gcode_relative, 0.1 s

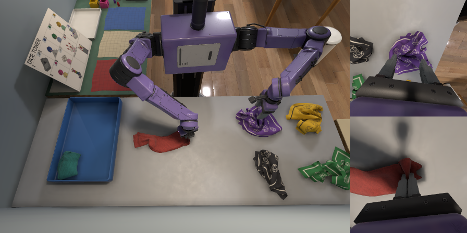R 441 -73 796, 0 0 -100, -34 94 0, 7. L 391 287 932, 0 0 -100, -99 12 0, 61. Base. Camera 766 -151 1757, -42 2 -91, 8 100 -1

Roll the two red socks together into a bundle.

T1 G91 G1 X0.0 Y0.0 Z0.0 A0.0 B0.0 C0.0 S4.0
